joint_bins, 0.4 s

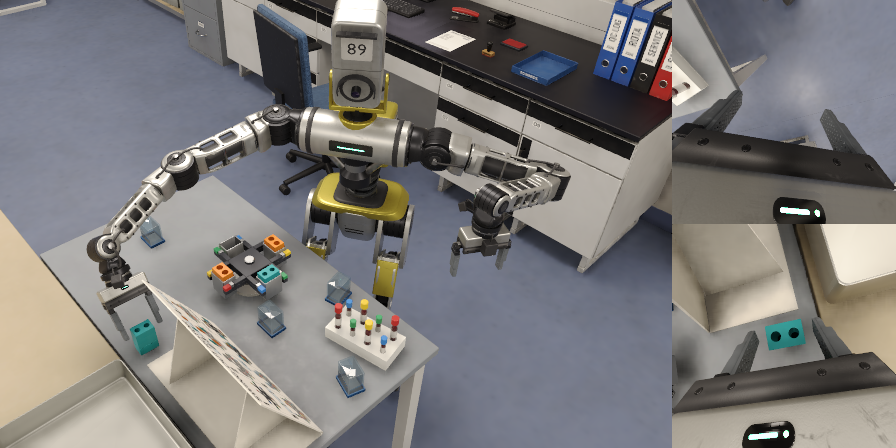R joints 79 45 -89 35 -52 67 -76, 618 -385 75, 35 50 -80, 82 -57 0, 75. L joints -6 82 20 128 -87 107 -116, 299 370 173, 0 0 -100, -46 89 0, 110. Torso joints 382. Base. Camera 1426 289 1202, -74 -18 -64, -25 97 2

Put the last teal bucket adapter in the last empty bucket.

129 129 128 130 127 128 129 101 128 128 128 128 128 128 128 255 128 128 128 128
